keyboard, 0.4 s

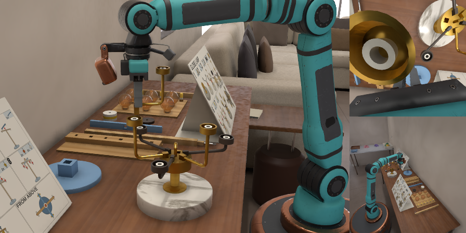R -93 324 1069, 0 100 1, 14 1 -99, 11. Base. Camera 537, 1 32 95, 100 -2 0

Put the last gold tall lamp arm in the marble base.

> d60 r17 s67 q36 x11
